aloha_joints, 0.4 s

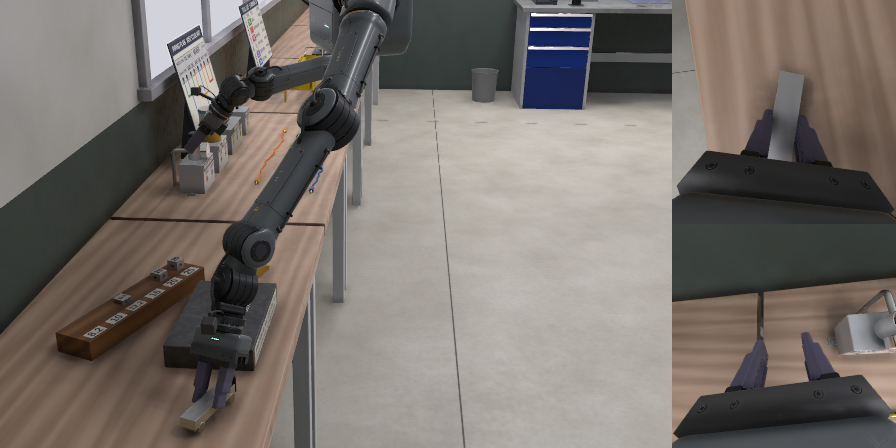R joints -35 28 7 121 -8 -49 -138, 379 -392 197, 63 -16 -76, -25 -97 0, 48. L joints 35 47 -72 31 -21 -12 -63, 472 678 33, 32 38 -87, 76 -65 -1, 32. Torso joints 695. Base. Camera 584 1954 871, -24 -90 -37, -96 26 0
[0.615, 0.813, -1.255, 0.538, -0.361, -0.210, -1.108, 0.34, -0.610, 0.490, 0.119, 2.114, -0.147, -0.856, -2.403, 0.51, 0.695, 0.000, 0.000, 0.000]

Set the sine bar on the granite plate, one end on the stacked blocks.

[0.643, 1.006, -1.277, 0.874, -0.503, -0.262, -1.156, 0.00, -0.608, 0.490, 0.117, 2.113, -0.145, -0.856, -2.405, 0.51, 0.695, 0.000, 0.000, 0.000]
